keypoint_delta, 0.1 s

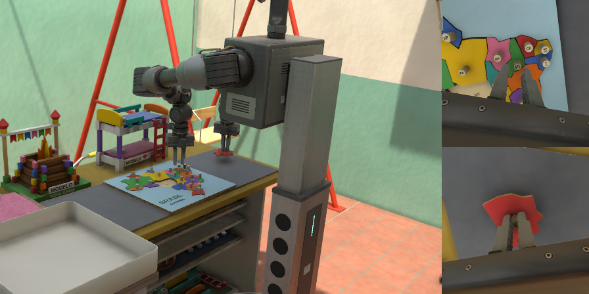R 68 731 2212, -1 100 0, 94 1 -34, 10. L -127 730 1996, -1 100 1, 95 0 32, 21. Base. Camera 798, 2 31 95, 100 -7 0

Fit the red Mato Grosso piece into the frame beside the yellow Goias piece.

R481491475511501498491500502 L481487478500500500500500500 B500500500
